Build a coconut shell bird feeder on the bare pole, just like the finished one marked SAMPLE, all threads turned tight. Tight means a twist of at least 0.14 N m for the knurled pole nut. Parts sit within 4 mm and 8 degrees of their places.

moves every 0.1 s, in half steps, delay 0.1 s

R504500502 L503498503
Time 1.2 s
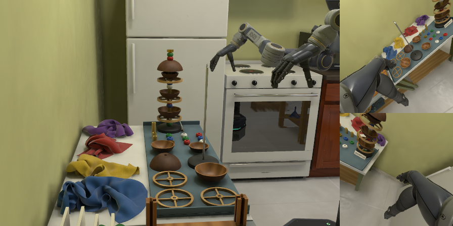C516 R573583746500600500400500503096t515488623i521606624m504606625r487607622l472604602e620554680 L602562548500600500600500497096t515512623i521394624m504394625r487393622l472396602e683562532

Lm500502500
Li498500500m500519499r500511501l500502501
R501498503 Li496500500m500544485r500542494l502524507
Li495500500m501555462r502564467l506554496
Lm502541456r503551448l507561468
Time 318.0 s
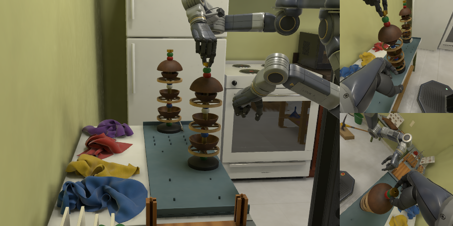C516 R534549579500600501533500406015t515526624i515568625m506543574r490540566l478539559e551519671 L568587542526591533579500438019t515477625i516429625m506457574r490460566l478461560e642577507

R503498503500504500500t500503500i500497500
R502500501500512500500t500503500i500500499
R501500503499546502500t500504499i501493498m500501499r500500499
R503500503499580502500t501511497i502487496m500500497r500500497l501501498e512472547
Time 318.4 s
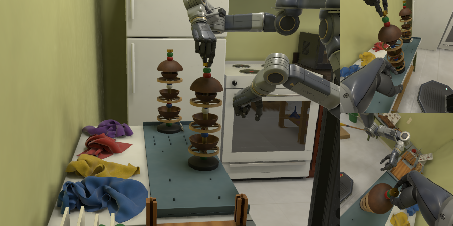C516 R534549579500600501524501403014t515527624i515567625m506543574r490540566l478539559e551519672 L568587542526591533579500438019t515477625i516429625m506457574r490460566l478461560e642577507

R505498504497592501500t502516495i503482495
R505498502498592499500m500500497r500500497l501501497
R504498502498590499500t503515496m500500497r500500497e508434506
R504498500500588500500m500500497l500500498e498458479
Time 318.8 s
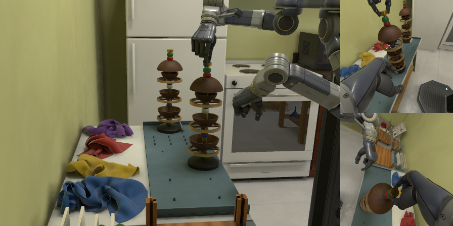C516 R534549579500600500458500409011t513528624i516566625m507543571r490540563l479540557e553511680 L568587542526591533579500438019t515477625i516429625m506457574r490460566l478461560e642577507

R504498500500588500500t504515496m500500497r500500497l500500498e489484451
R504498500500596500500m500500497l500500498
R504498500502604501500m500500497r500500497l500501498
R505498498502606501500
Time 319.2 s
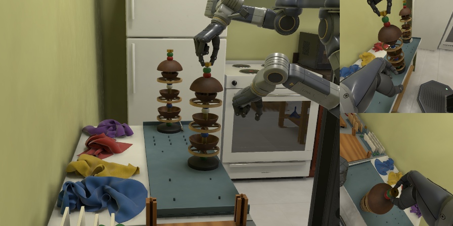C516 R534549580501600500410500457011t514528624i516565625m507544567r491540560l479540554e552503672 L568587542526591533579500438019t515477625i516429625m506457574r490460566l478461560e642577507

R505498498501606503500m500500497r500501498l500501498e498478392
R503498497502606501500e506476391
R503498499502596501500t504511497i501488497e514474404
R503498499502556501500t501503499i500497499m500500501r500499500l500500501
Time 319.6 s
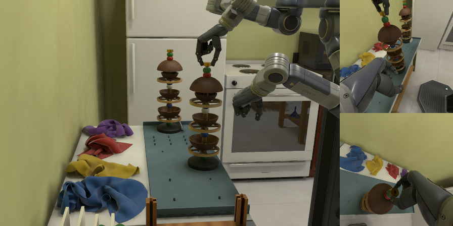C516 R535549579500600500406500533012t514528624i516565625m507544564r491541557l479541552e552498651 L568587542526591533579500438019t515477625i516429625m506457574r490460566l478461560e642577507

R503498499500516500500t500499500i500501500m500500502r500499501
R504498502501496498500t500498500i500502500
R503498503501480498500t501497500i501503500
R503498503500444500500t501497500e497492551
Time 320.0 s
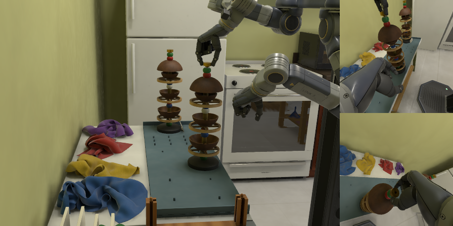C516 R535549579500600500410500544015t513526624i516568625m507543566r491540558l478541553e553496644 L568587542526591533579500438019t515477625i516429625m506457574r490460566l478461560e642577507

R503500503500410500500m500500501r500500501l500499501
R505500504500396500500t501498500i500502500m500500504r500500503e498506604
R504498506500394500500i499502500m500500506r500500504l500500502
R502498505500396500500m500500506r500499503l500500502e505536598
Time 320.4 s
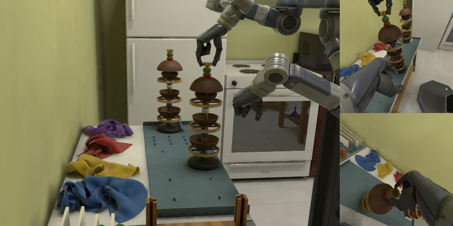C516 R535549579500600500402500480019t514523624i516570625m507543568r491540560l478540554e552496660 L568587542526591533579500438019t515477625i516429625m506457574r490460566l478461560e642577507

R501498503499398497500m500500504r499500502e509540585
R502498501499402497500m500500503r499500502l500500502e508540565
R500498500498408499500t500499501r500500502
R499498502497412501500r500500502l500500502
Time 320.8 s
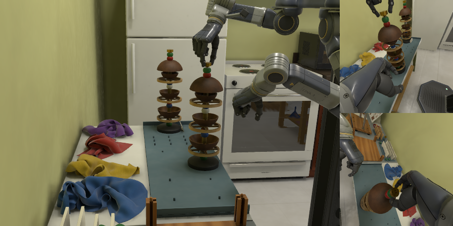C516 R535549579500600501441501419020t515523624i515571625m507543574r490540563l478540556e554503678 L568587542526591533579500438019t515477625i516429625m506457574r490460566l478461560e642577507

R501500503498412499500r500500502
R501500503500410500500
R502500501500402500500l501500501
R502500501500408500500
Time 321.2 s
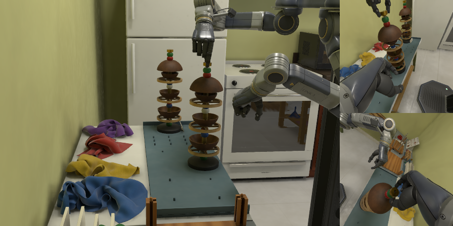C516 R534549580500600501504501400021t514522625i515571625m507543574r490540566l478540558e552516678 L568587542526591533579500438019t515477625i516429625m506457574r490460566l478461560e642577507

R503500499498442499500l501499501
R504498502500476500500
hold
R503498503499498502500
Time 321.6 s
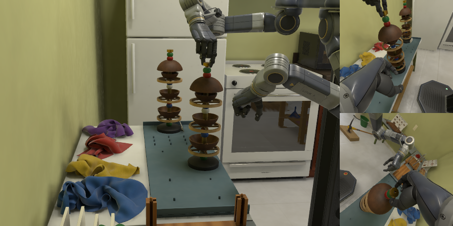C516 R534549579500600500540500408021t514522625i515571625m507543574r490540566l479540559e550521669 L568587542526591533579500438019t515477625i516429625m506457574r490460566l478461560e642577507

hold
R501500503500500500500
R501500503500498500500t501506500i500496500
R504500502500488500500
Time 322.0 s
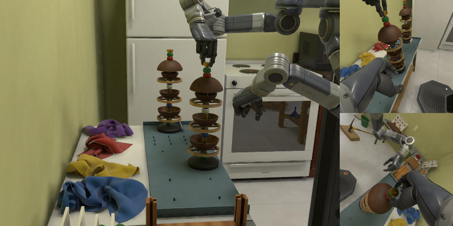C516 R534549579500600500541500409021t514522625i515571625m507543574r490540566l479539559e550521669 L568587542526591533579500438019t515477625i516429625m506457574r490460566l478461560e642577507

R505498502500482500500t500506500i499495500
Rt500505500i500495500
Rt500500499i500495500
R504498502500504500500t501506499i501495499
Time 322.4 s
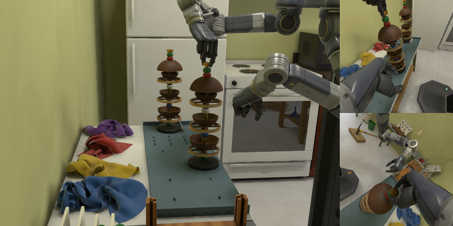C516 R535549579500600500548500412013t515527625i515567626m507543574r490540566l479539559e550521667 L568587542526591533579500438019t515477625i516429625m506457574r490460566l478461560e642577507

R504500502500518500500t501512497i501490497m500500497r500501498l500500498
R501500503500552500500t502520495i503485495r500500497e506490540
R503498503500582500500t502519494i502485495m500500497l501500497
R503498503499594502500t502520494i502485495m500500497r500500497
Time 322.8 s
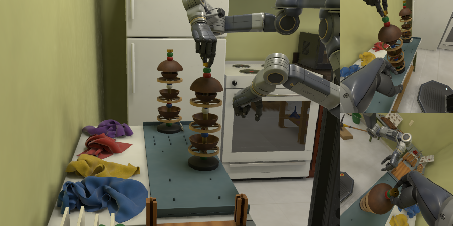C516 R534549579500600501523500403011t515528625i516565625m507543572r490540564l479540557e551520671 L568587542526591533579500438019t515477625i516429625m506457574r490460566l478461560e642577507

R504498502499594502500i502484495m500500497r500500497l501501498e513452541
R504498502500592500500t503518495i502483495m500500497r500500497l500500498
R504498502498592499500m500500497r500500497l500500498
R504498500498592499500e502436477
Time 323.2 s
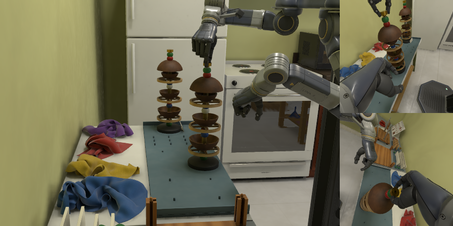C516 R535549579500600501456501410011t514529624i516566625m507543568r490540561l479540555e553511680 L568587542526591533579500438019t515477625i516429625m506457574r490460566l478461560e642577507

R504498500500592500500t504518495m500500497r500501497l500501498
R504498502500594500500
R502498501500596500500e494456419
R503498499500596500500m500501498r500501499l500501499
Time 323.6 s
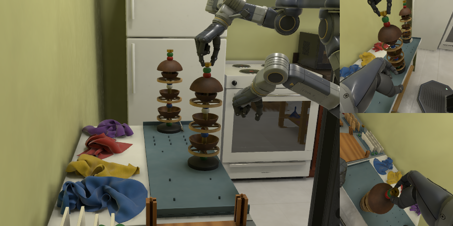C516 R535549579500600500409500459011t514529624i515566625m507543565r490540558l479541552e553499672 L568587542526591533579500438019t515477625i516429625m506457574r490460566l478461560e642577507

R503498499500596500500e500478402
R502498501500596500500
R502498501500590500500t503513496i502487496r500501499
R504498502503556499500t501505499i501496499r499500500
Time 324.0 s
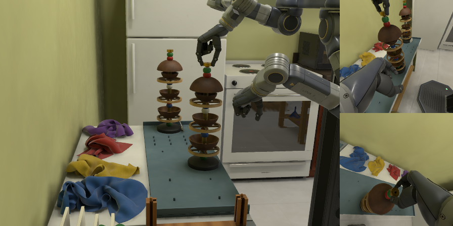C516 R535549579499600499404500528012t514529625i515566625m507544563r490541557l478542552e553494652 L568587542526591533579500438019t515477625i516429625m506457574r490460566l478461560e642577507

R504498502503518499500t500499500i500501500m500500501r500499500e503498479
R504498502501496498500t501498500i500502500
R503498503501482498500t501497500i500503500
R503500503501448498500t501496500i500504500
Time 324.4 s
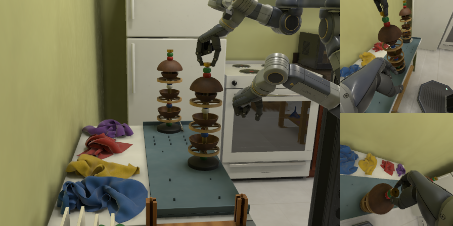C516 R535549579500600500408500540015t514527625i515568626m507544564r490540557l478542552e553494646 L568587542526591533579500438019t515477625i516429625m506457574r490460566l478461560e642577507

R504500502498412499500t501495500m500499504r500500502l501498503e497498586
R505500504498396499500t501497500m500500506r500501505l500499503
R503498508500394500500m499500506r500500505l500498506e502524604
R502500505500398500500m499500506l500499504
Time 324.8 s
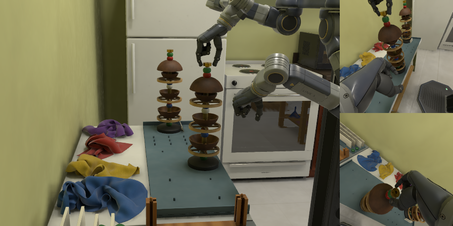C516 R535550579500600500403500477021t515522625i515572626m507544569r491541560l478540554e553495661 L568587542526591533579500438019t515477625i516429625m506457574r490460566l478461560e642577507

R503500503498402499500i500499500r500500502l501499504e506548579
R502498501498406499500i500499500r500500502
R500498500498410499500m500500502
R502500501498412499500r499500502l500500501
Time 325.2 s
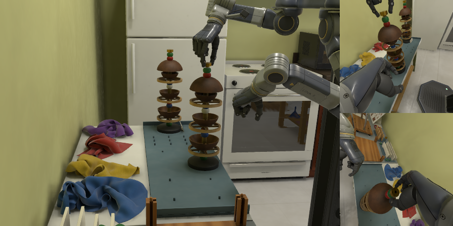C516 R535549579500600501442500418021t515522625i515572626m506543573r491540564l479539559e554504678 L568587542526591533579500438019t515477625i516429625m506457574r490460566l478461560e642577507

R501500503500412500500r499500502e493560495
R501500503500410500500
R502500501500402500500r500500501e485540450
R502500501500402500500
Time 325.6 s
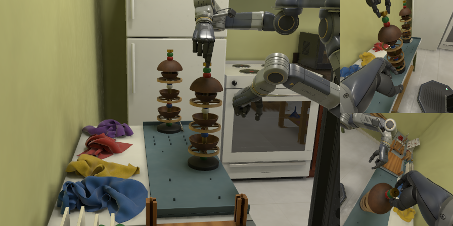C516 R535550579500600500506500400021t515522625i515572626m506543574r490540565l479539560e552517678 L568587542526591533579500438019t515477625i516429625m506457574r490460566l478461560e642577507

R502498501500434500500
R504498502500470500500
R503498503
hold
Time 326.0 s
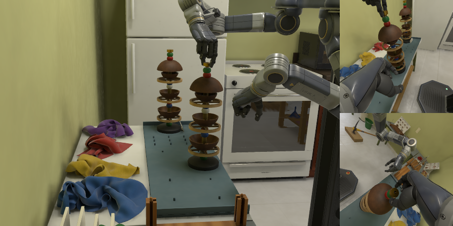C516 R535549579500600500545500411021t515522625i515572626m506543574r490540566l479539560e550520668 L568587542526591533579500438019t515477625i516429625m506457574r490460566l478461560e642577507

hold
hold
hold
hold
R502498501500502500500t500506500i500494500
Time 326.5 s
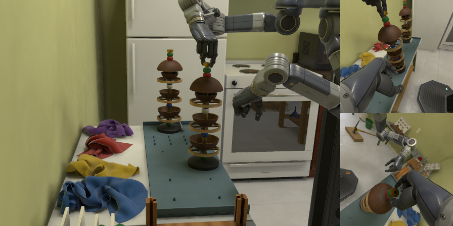C516 R535549579500600500545500411021t515522625i515572626m506543574r490540566l479539560e550520668 L568587542526591533579500438019t515477625i516429625m506457574r490460566l478461560e642577507

R503498503500504500500
Ri500494500
R503500503499504502500t500500499i500494500
R501500503500504500500t500504499i500495499
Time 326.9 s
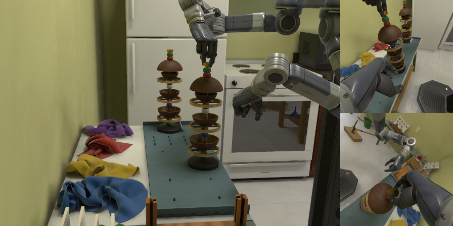C516 R534549579500600500543500410014t515526625i515567626m506543574r490540566l479539560e550520668 L568587542526591533579500438019t515477625i516429625m506457574r490460566l478461560e642577507

R501498503500512500500t501511497i501489496m500500497r500500498l500500498e501492512
R501500503500548500500t502518495i502484494r500500497l501500497 Le497498497
R503498503499584502500t502518495i502483494m500500497
R503498503499594502500i502484495m500500497r500500497l501501497
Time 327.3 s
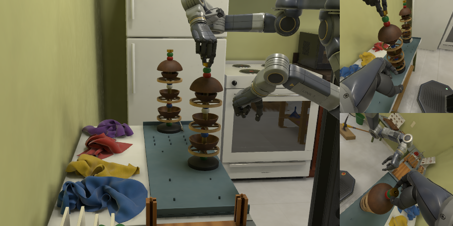C516 R534550579500600501527501404012t515527624i515565625m506544572r490540564l479539558e551518672 L568587542526591534579500438019t515477625i516429625m506457574r490460566l478461560e641578507

R503498503498592499500m500500497r500500497
R504498502498590499500m500500497l500500498
R504498502500588500500m500500497r500501497l500500498
R504498502500588500500e493476466
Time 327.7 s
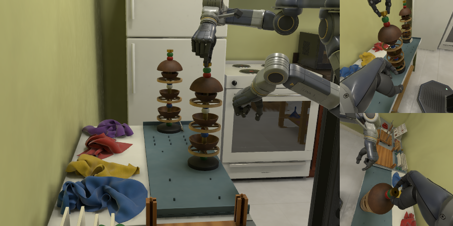C516 R535550579500600500460500408011t514528624i515565625m506544569r490540561l479540555e554509680 L568587542526591533579500438019t515477625i516429625m506457574r490460566l478461560e642577507

R504498502499594502500m500500497r500501497l500501498e484502447
R504498502499602502500
R504498502500608500500t504517495m500500497r500501498l500501498e490464404
R503498499500610500500e498454390
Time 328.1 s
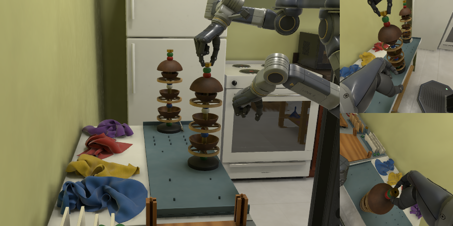C516 R535550579500600500410500456011t514528624i515565625m506544565r490541558l478540553e552505670 L568587542526591533579500438019t515477625i516429625m506457574r490460566l478461560e642577507

R503498499500612500500
R504498500502608501500t503514496i502486496m500501499r500501499l500501499e513472392
R504498500503572499500t501506499i501494499l500501500e514472428
Rt500499500i500501500m500500501r500500501l500500501
